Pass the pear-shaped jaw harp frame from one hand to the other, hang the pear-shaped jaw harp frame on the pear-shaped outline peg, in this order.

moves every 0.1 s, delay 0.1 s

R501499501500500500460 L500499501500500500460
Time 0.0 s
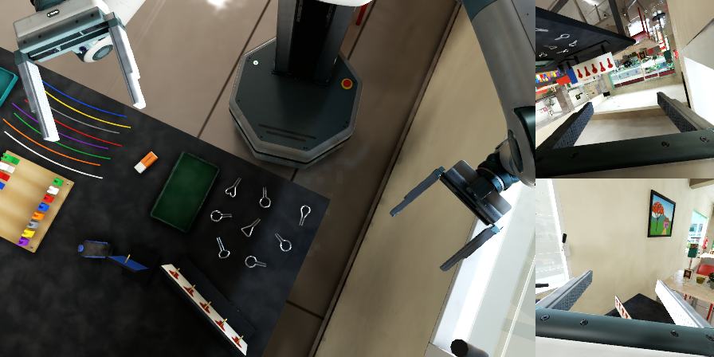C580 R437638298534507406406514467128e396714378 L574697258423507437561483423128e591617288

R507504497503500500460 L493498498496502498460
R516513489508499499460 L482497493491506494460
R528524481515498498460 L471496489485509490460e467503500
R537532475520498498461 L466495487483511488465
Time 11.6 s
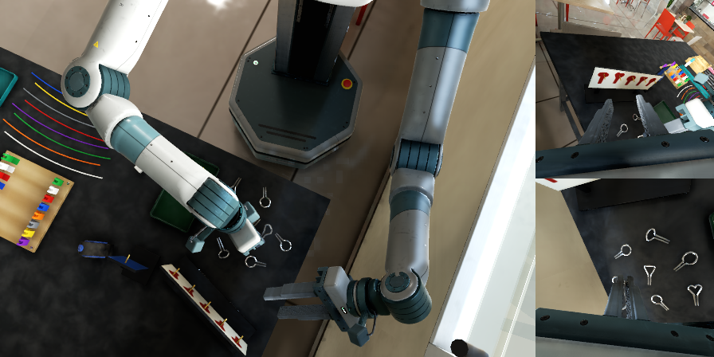C580 R495737258533592480453534582007e415685334 L503710230420559488452451573048e584715306

R491476481509513482500 L498492535482513492500
R492476482509513482500 L498493533482513493500e515504502
R493476482510513482500 L499493530481514493500
R494478483510513481500 L499494528482514493500
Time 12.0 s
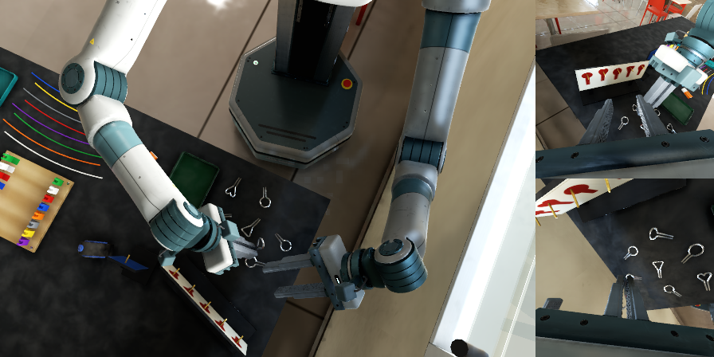C580 R491729251550585484474532591007e415685334 L503708241424564486461473588048e589717307

R497479485510513481500 L499496525482514492500
R498482487509512483500 L498497522482513492500
R499488492506508488500 L498498517481513492500
L498499513481513492500
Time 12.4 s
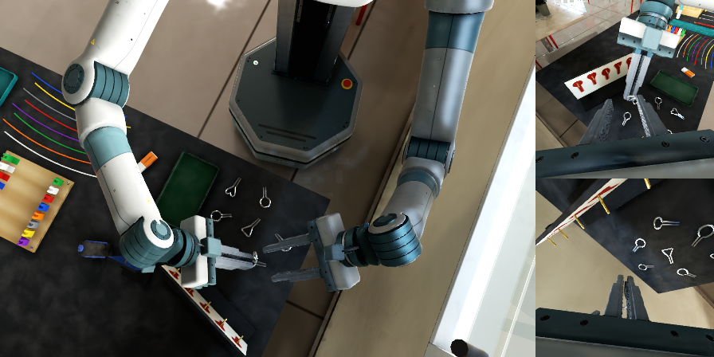C580 R490723246564576486492525597007e416686334 L502707248428567483473496596048e593717308

L498501509482514492500
R501498501 L498503506483513493500
L497504502485511494500
L495507499488508496500
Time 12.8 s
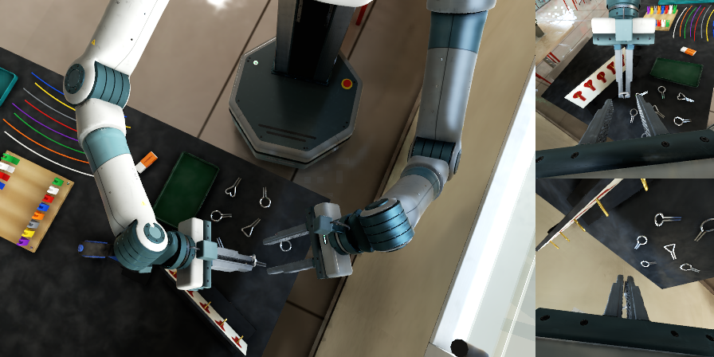C580 R490722246565575485494524597007e416686334 L501708250432570479489518598048e596716307

L489512497493505497500
L484517496
L482517495
L485514496
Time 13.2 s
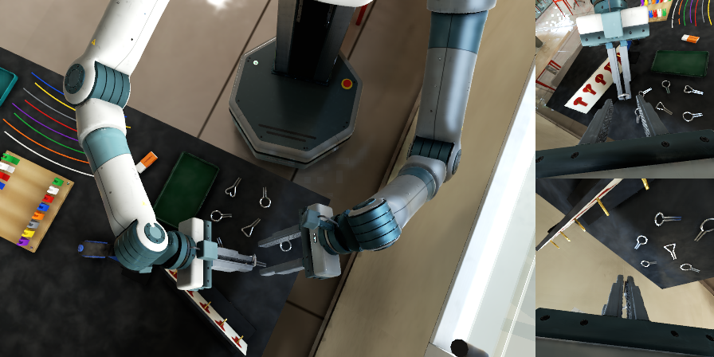C580 R490722246565575485494524597007e416686334 L497713249433571478494524597048e594717307

L491508498
hold
hold
hold
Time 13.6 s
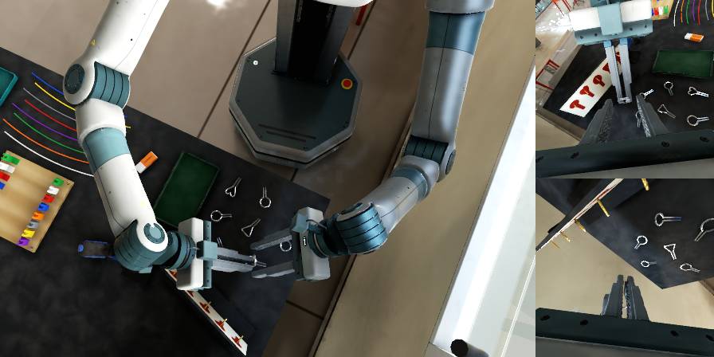C580 R490722246565575485494524597007e416686334 L494715248433570478494524597048e592717308

hold
L500499501500500500460
L500499501500500500460
L501499501500500500467
hold
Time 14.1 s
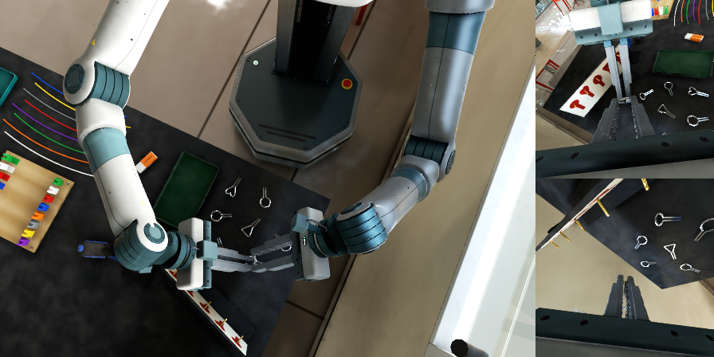C580 R490722246565575485494524597007e416686334 L494715248433570478494524597024e592717308

L501499501
hold
hold
R500499501500500500537
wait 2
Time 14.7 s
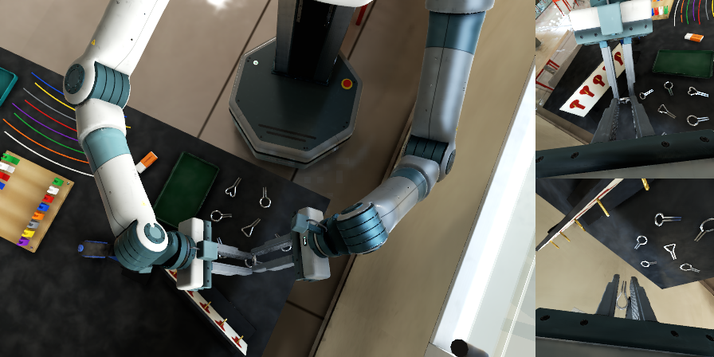C580 R490723246565575485494524597044e416686334 L494715248433570478494524597024e592717308

hold
R498496502
R489487505
R477476509 L498499501500499500500
R463471518 L489501501503494499500
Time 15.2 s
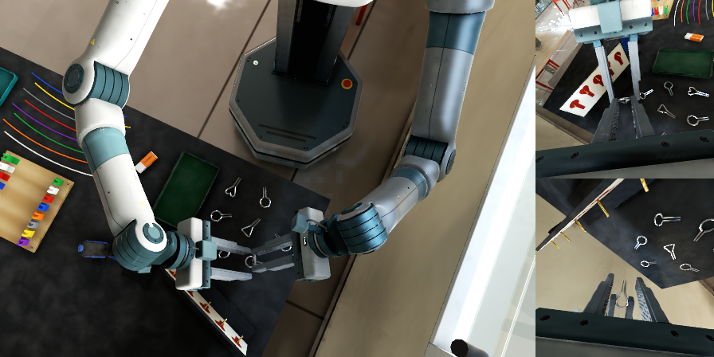C580 R488721247565575486494524597044e413685335 L494715248433570478494524597024e592717308

R453472527 L479504501505488497500
R448476535 L470507500508484495500e459497498
R445481540 L465508500509481494500
R445484542 L464508499509480494500
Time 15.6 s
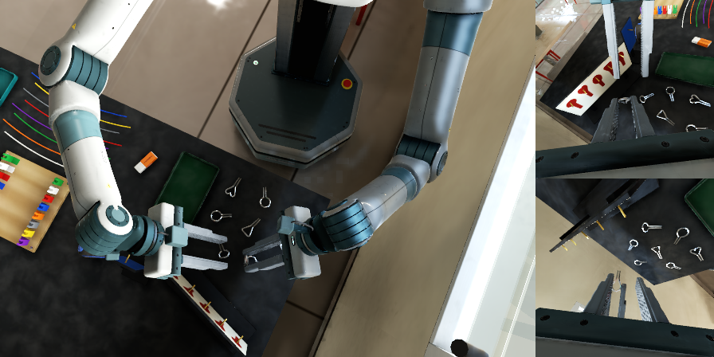C580 R473712255565575485494525597044e400682345 L487717248438574474482518597024e581717307

R446485542 L465509499509480494500
R447486542 L466508499509480494500
R450486540 L467508500509480494500
R454487537 L466508501509480494500
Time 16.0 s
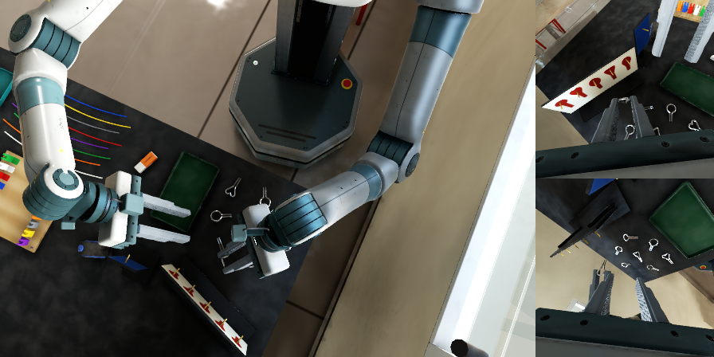C580 R454707269565575485494525597044e387680360 L475721247450582470461509591024e565713307

R459488532 L466508501509480494500
R467490527 L467508500509480495500
R474492522 L469507500509481495500
R484494514 L473507501508483495500
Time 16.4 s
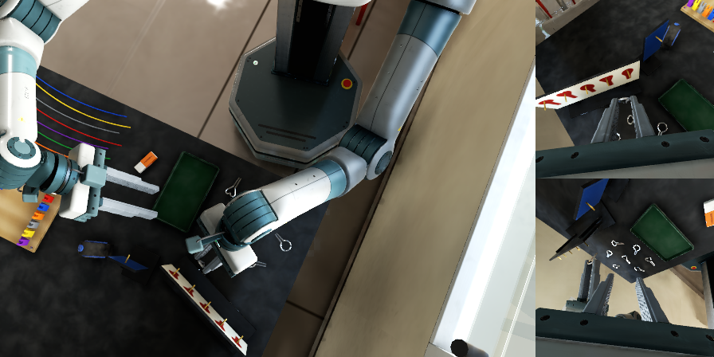C580 R440703279565575485494525597044e380677370 L463724247463588470441503580024e548705308

L478505502506486496500
L486502501
L494500501501496499500
hold
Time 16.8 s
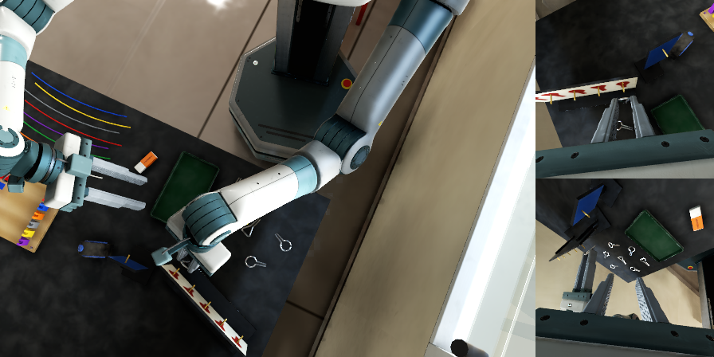C580 R437703282565575485494524597044e379676372 L455726247472591471429501571024e539700309

L502499501
hold
hold
hold
hold
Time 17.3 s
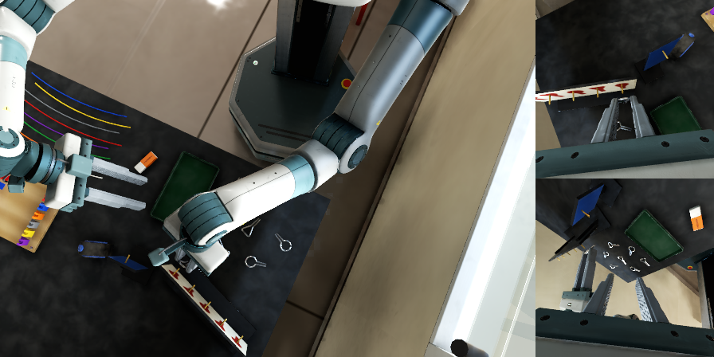C580 R437703282565575485494524597044e379676372 L455726247472592471429501571024e539700310

R503499501 L502498500
hold
L502498500
hold
hold
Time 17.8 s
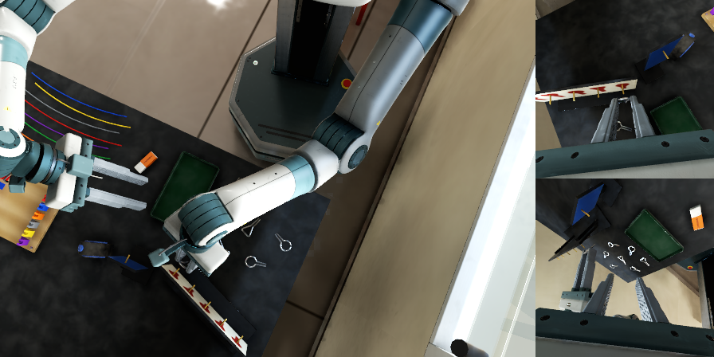C580 R437703282565575485494524597044e379676372 L456726246472592471429501570024e539699309

L501499500
L498499497500500501500
L494499494
L492500492
L491501493
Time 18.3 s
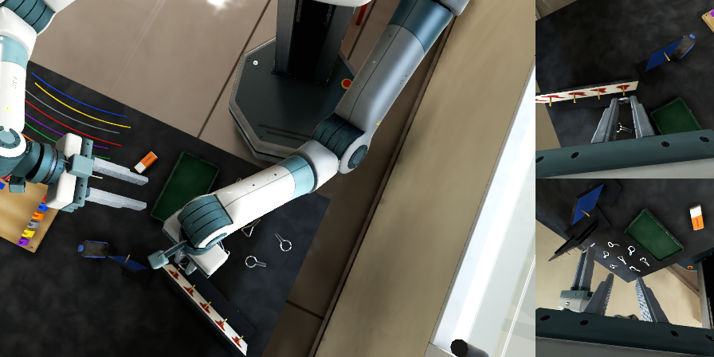C580 R437703282565575485494524597044e379676372 L454726245472591471429500570024e538697309

L494503495
L497505497
hold
hold
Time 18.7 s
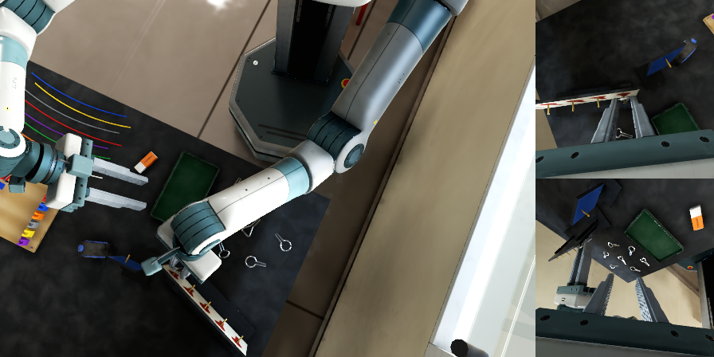C580 R437703282565575485494524597044e379676372 L452728243471591471429500570024e536696309

hold
L501499501
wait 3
L502499501500500500524
hold
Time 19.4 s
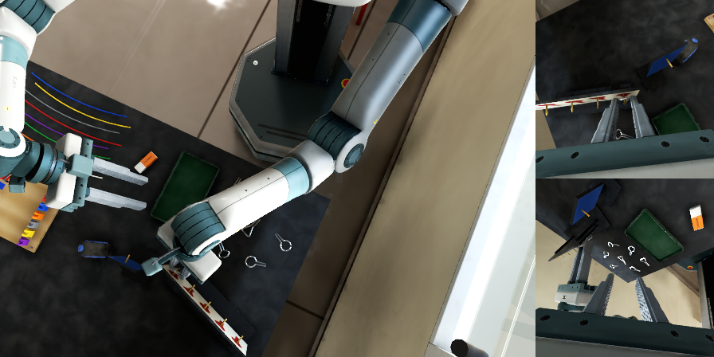C580 R437703282565575485494524597044e379676372 L452728243471591471429500570024e536696309

hold
L501499501
L502498502
L506494506
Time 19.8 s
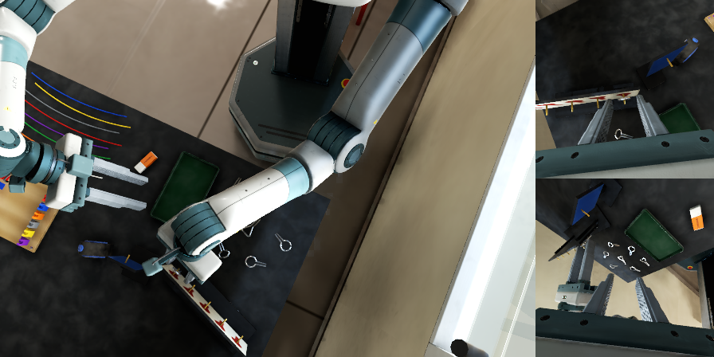C580 R437703282565575485494524597044e379676372 L452728243471591471429500570048e536696309

L512488511
L519482518e518507494
L523478522e522507492
L525478524e522507492
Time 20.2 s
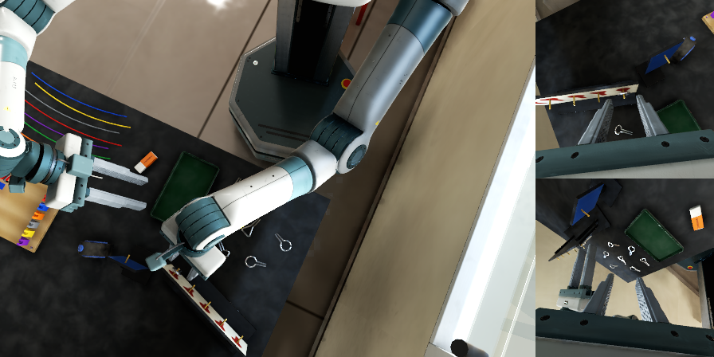C580 R437703282565575486494524597044e379676372 L455724247471591471429500570048e541699308

L524479524e517507495
L521481522501500500500e515503494
L518483518e516498491
L512488512e512495491
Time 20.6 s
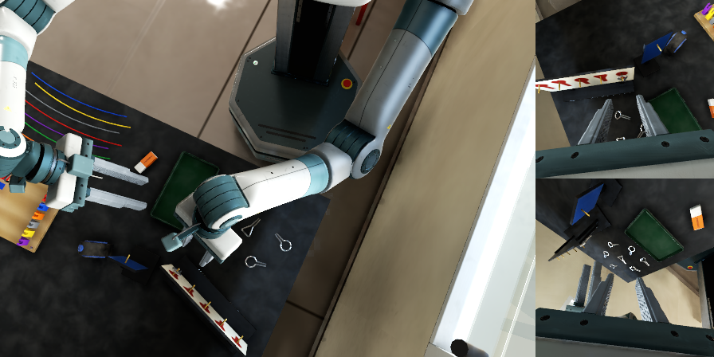C580 R437703282565575486494524597044e379676372 L463718254471591471429500570048e548702306

hold
hold
hold
hold
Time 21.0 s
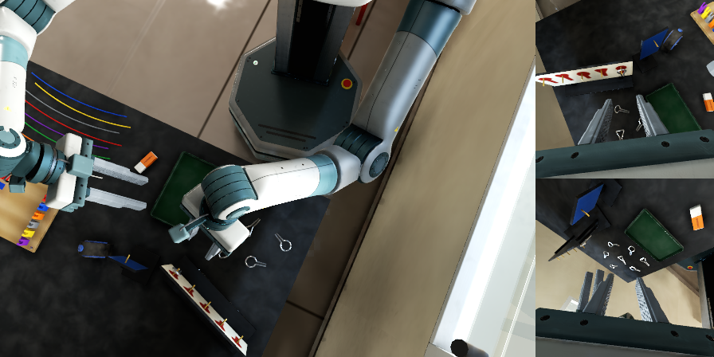C580 R437703282565575486494524597044e379676372 L465716256471591471429500570048e550701305

hold
L502499501
hold
hold
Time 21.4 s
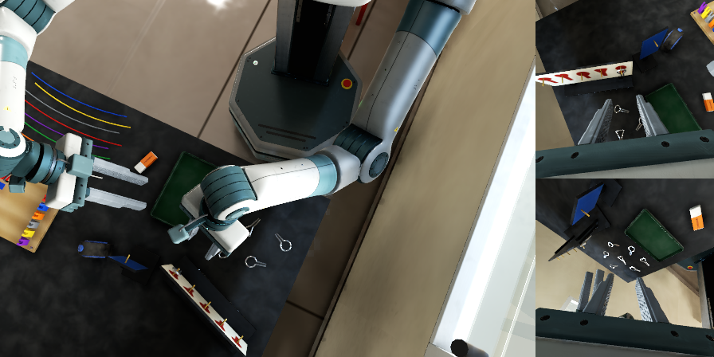C580 R437703282565575485494524597044e379676372 L465716256471591471429500570048e550701305

hold
hold
hold
hold
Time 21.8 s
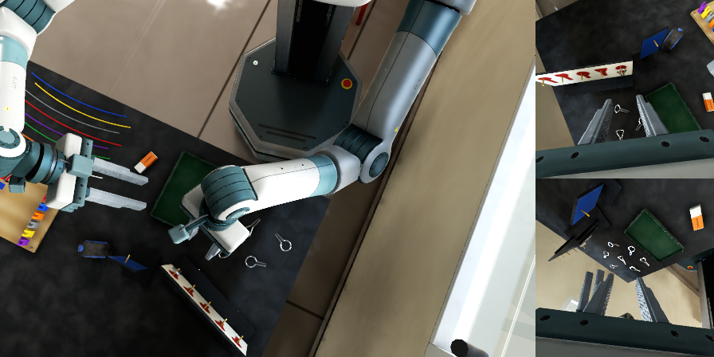C580 R437703282565575485494524597044e379676372 L465716256471591471429500570048e550701305

done
